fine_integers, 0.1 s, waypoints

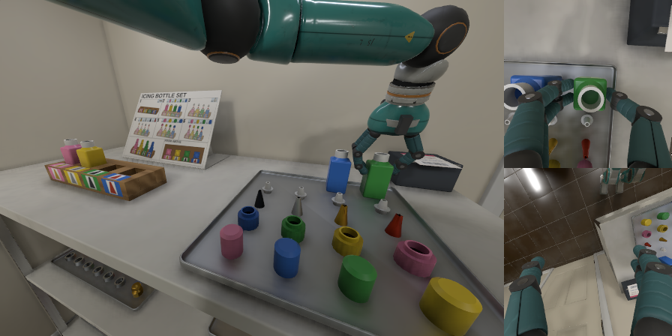R 398 -316 367, 0 0 -100, 0 100 0, 126, tips 0 -75 146, 12 74 147, -12 74 147. L 643 63 77, 29 9 -95, 31 -95 1, 41, tips 0 32 145, 12 -27 147, -12 -26 147. Base. Head 39 20. Camera 180 59 206, 73 59 -34, 63 -78 0
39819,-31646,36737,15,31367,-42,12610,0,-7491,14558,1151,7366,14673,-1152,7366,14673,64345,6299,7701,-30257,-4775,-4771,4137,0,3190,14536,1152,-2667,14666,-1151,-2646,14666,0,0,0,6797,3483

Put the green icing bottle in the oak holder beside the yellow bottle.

39748,-31578,36749,30,31397,23,12610,0,-7487,14560,1151,7360,14675,-1151,7360,14675,64351,6271,7728,-30308,-4627,-4681,2481,0,1718,14149,1152,-1841,14438,-1152,-1846,14434,-10,10,2,6790,3483
